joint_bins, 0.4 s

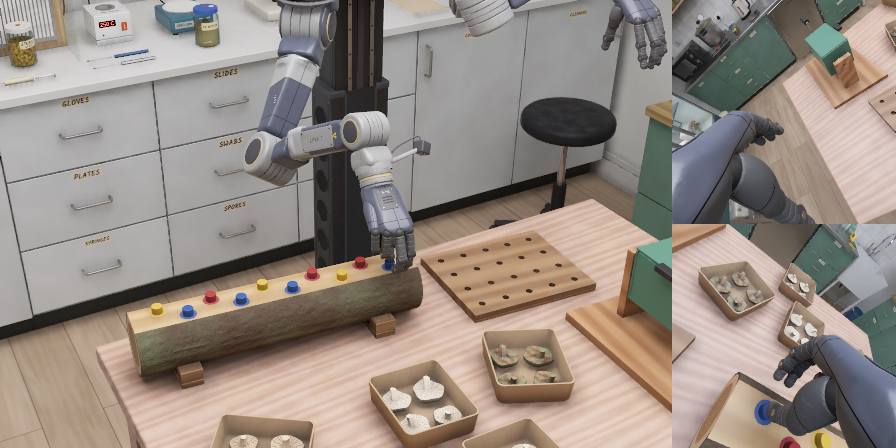R joints 44 46 -50 88 25 -82 19, 582 -291 998, -1 0 -100, 99 -13 -1, 25, tips 15 27 125, 24 67 125, 6 67 125, -10 40 65, -21 39 59. L joints -29 104 62 104 -74 -104 -71, 458 320 1236, 0 0 -100, -100 0 0, 96, tips 15 12 123, 21 -106 124, 4 -106 125, -13 -107 122, -28 -104 102. Torso joints 654. Base. Camera 1801 -1053 1915, -76 40 -51, 47 88 -1

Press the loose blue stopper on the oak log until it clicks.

129 154 142 159 148 80 138 122 127 124 127 128 132 128 128 132 128 128 128 129 128 128 128 128 129 127 129 127 127 127 255 128 128 128 128 128 128 128 128 128 128 128 128 128 128 128 127 128 128 128
